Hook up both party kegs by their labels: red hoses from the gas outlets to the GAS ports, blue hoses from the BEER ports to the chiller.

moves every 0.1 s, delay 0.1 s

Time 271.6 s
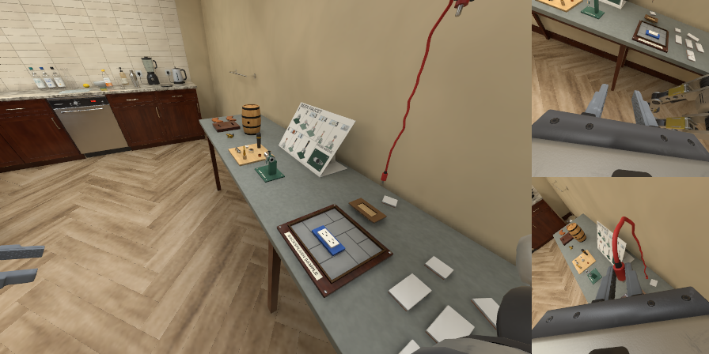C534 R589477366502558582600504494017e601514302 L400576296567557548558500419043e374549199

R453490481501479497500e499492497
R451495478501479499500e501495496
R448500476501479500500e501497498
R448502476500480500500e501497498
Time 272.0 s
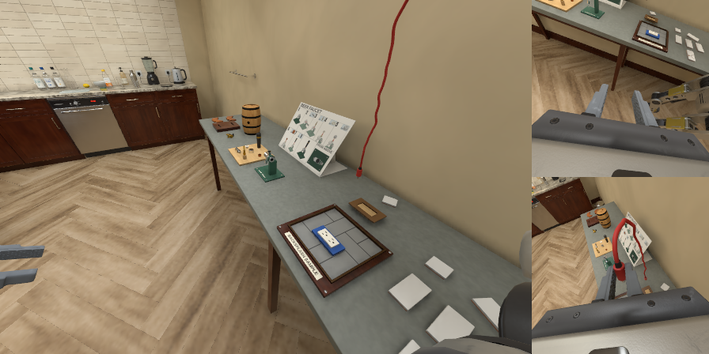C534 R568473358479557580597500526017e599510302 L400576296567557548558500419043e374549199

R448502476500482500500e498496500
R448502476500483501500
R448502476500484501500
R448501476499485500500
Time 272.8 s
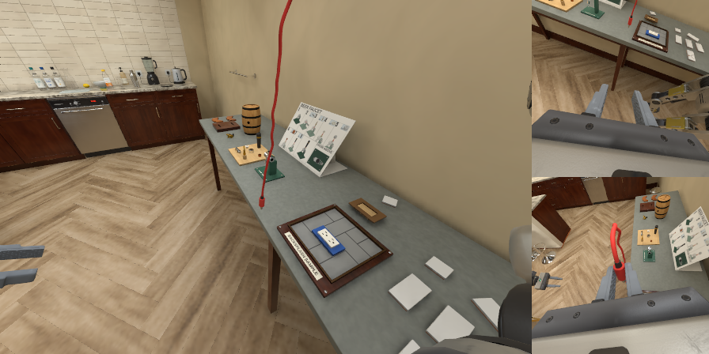C534 R523475337446557562575500566017e591506307 L400576296567557548558500419043e374549199

R449500477500491500500e477486507
R450500478500492500500e474486507
R451500478500493501500e472486507
R453499479500494501500
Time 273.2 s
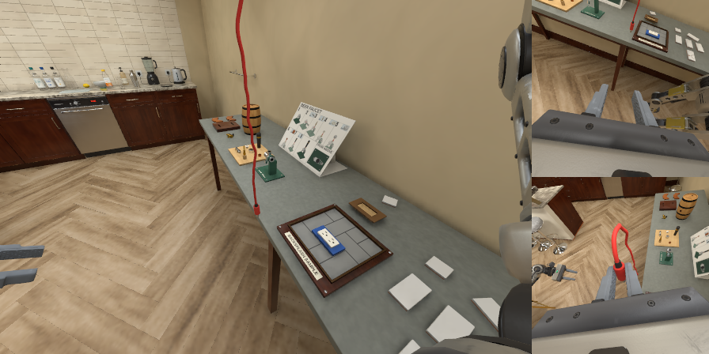C534 R501475328439557555567500575017e581499310 L400576296567557548558500419043e374549199

R456500481501494500500
R465500485501495500500
R476500489500497501500
R489499494500498501500
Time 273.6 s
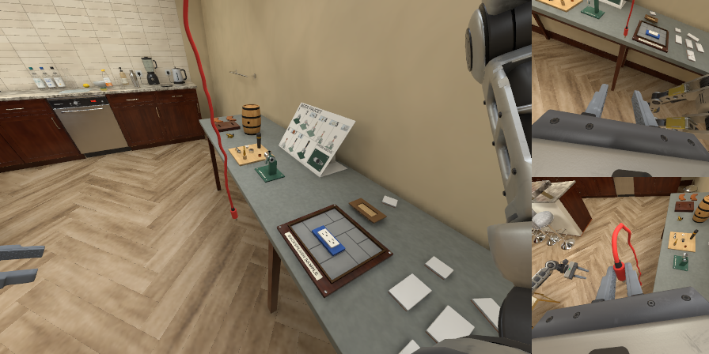C534 R484475320435557550561500579017e569494312 L400576296567557548558500419043e374549199

R497499498
hold
hold
hold
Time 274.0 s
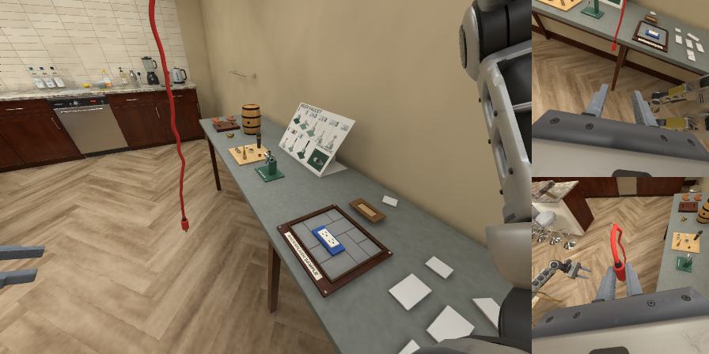C534 R482475319434557549560500580017e567493312 L400576296567557548558500419043e374549199

hold
hold
hold
hold
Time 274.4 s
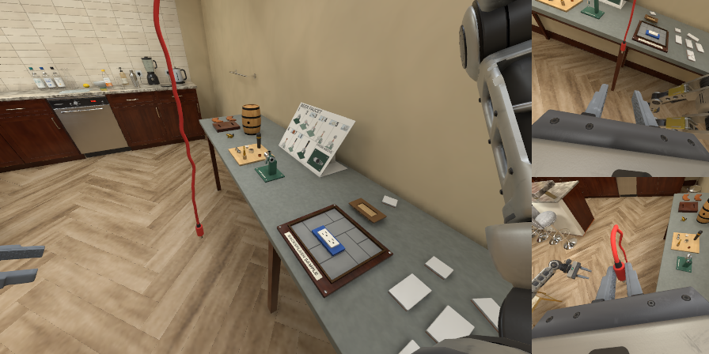C534 R482475319434557549560500580017e567493312 L400576296567557548558500419043e374549199

hold
hold
hold
hold
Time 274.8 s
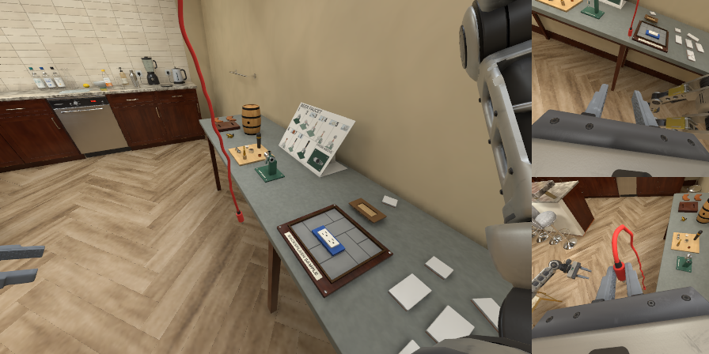C534 R482475319434557549560500580017e567493312 L400576296567557548558500419043e374549199

hold
hold
hold
B499500499
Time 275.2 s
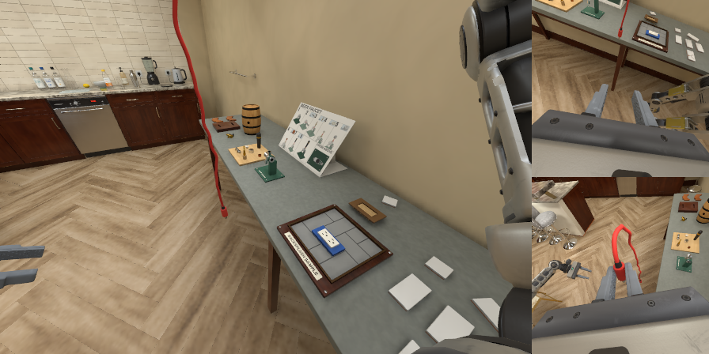C534 R482475319434557549560500580017e567493312 L400576296567557548558500419043e374549199

B495500495
B488500489
B480500480
L501499499 B473501472
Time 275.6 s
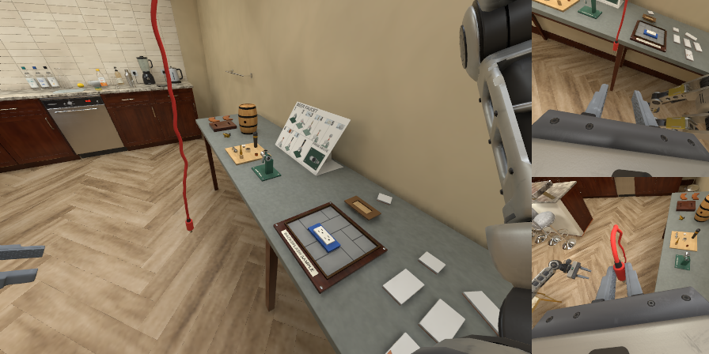C534 R482475319434557549560500580017e567493312 L400576296567557547558500418043e375549199

R502499499 L501499500 B466501465
B459502458
B452502451
L501499499 B446503445
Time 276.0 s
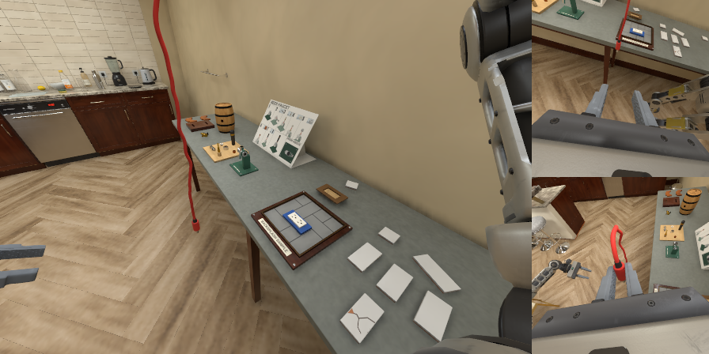C534 R483475320434557549560500580017e564493316 L400576296567557547558500418043e374549199

B442503440
B438504436
L500500500 B435504433
B432504430
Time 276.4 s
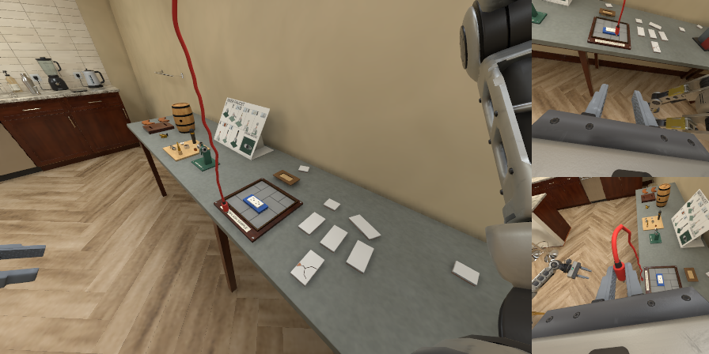C534 R483475320434557549560500580017e563493317 L400576296567557547558500418043e373549199

B430504428
R501500500 B428505427
B428505427
B430505428
